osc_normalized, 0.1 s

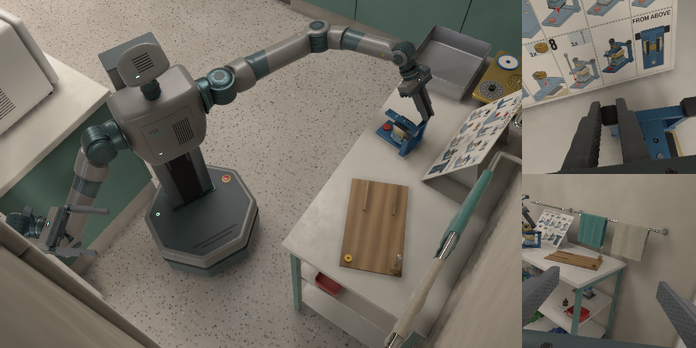R 392 -350 298, 56 82 -8, 83 -56 3, 128. L 510 867 153, 60 14 -79, 23 -97 0, 20. Base. Camera 1214 -120 1551, -49 20 -85, 49 87 -8

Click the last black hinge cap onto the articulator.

[0.000, 0.000, 0.000, 0.000, 0.000, 0.000, -1.00, 0.001, -0.001, -0.006, 0.000, 0.000, 0.000, 1.00, 0.000, 0.000, 0.000]
